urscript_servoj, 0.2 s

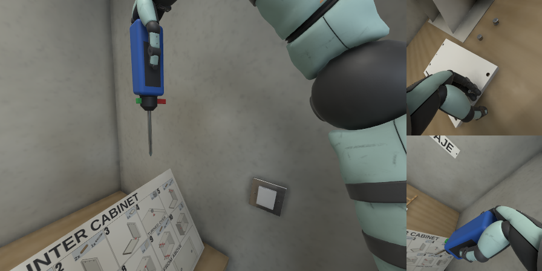R joints 151 47 -78 54 151 -129 81, 460 -85 561, 0 0 -100, 99 17 0, 37, tips 11 14 104, 18 63 105, 4 63 106. L joints 77 104 -83 123 120 -62 -10, 376 359 37, -18 29 -94, -49 80 34, 21, tips 13 -23 105, 20 -57 106, 5 -55 105. Torso joints 222. Base. Head -28 7. Camera 161 -41 516, 85 -46 -25, -46 -89 7
servoj([2.6350, 0.8203, -1.3698, 0.9507, 2.6407, -2.2455, 1.4199]) # right
rq_move(138) # right
set_thumb([0.011, 0.014, 0.104]) # right
set_index([0.018, 0.063, 0.105]) # right
set_middle([0.004, 0.063, 0.106]) # right
servoj([1.3436, 1.8093, -1.4429, 2.1480, 2.0904, -1.0840, -0.1692]) # left
rq_move(189) # left
set_thumb([0.013, -0.023, 0.105]) # left
set_index([0.020, -0.057, 0.106]) # left
set_middle([0.005, -0.055, 0.105]) # left
set_torso([0.222])
set_base([0.000, 0.000, 0.0000])
set_head([-0.4811, 0.1138])

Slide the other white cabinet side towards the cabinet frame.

servoj([2.6367, 0.8200, -1.3701, 0.9480, 2.6428, -2.2480, 1.4198]) # right
rq_move(184) # right
set_thumb([0.011, 0.030, 0.101]) # right
set_index([0.018, 0.057, 0.104]) # right
set_middle([0.003, 0.051, 0.102]) # right
servoj([1.3653, 1.7880, -1.4289, 2.1435, 2.1009, -1.1138, -0.1312]) # left
set_index([0.019, -0.057, 0.106]) # left
set_middle([0.006, -0.055, 0.105]) # left
set_base([0.000, 0.000, -0.0003])
set_head([-0.4787, 0.1139])
